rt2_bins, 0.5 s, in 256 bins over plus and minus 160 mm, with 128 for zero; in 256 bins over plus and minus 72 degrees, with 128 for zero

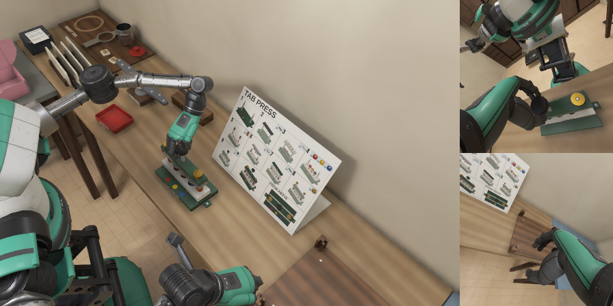R 440 -411 259, 1 0 -100, 100 -1 1, 50, tips 15 14 124, 24 79 126, 7 79 126, -10 40 66, -21 39 59. L 492 90 189, 0 -1 -100, 88 48 0, 39, tips 16 -19 124, 24 -73 125, 6 -73 125, -10 -42 56, -22 -42 51. Base. Camera 313 -658 1064, 27 58 -77, 91 -42 0

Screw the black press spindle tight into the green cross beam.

0 128 128 128 128 128 128 122 128 128 128 128 128 128 128 128 128 128 128 128 128 128 128 127 128 128 127 128 218 121 128 133 128 128 122 128 128 122 128 128 130 131 128 129 130 128 128 128
